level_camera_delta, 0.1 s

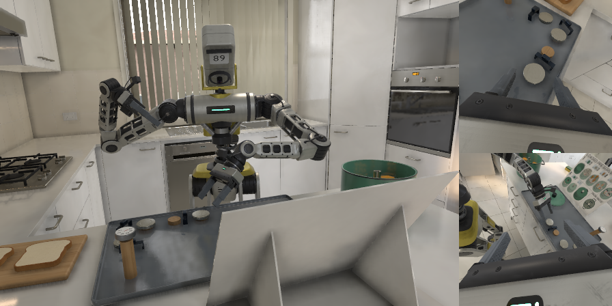R -292 121 1107, 77 56 -31, -8 -40 -91, 110. L -82 366 916, -61 64 -46, -60 0 80, 76. Base. Camera 430, -1 23 97, 100 4 0

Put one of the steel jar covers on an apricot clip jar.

R500500500 L488518490500500501500 B500500500
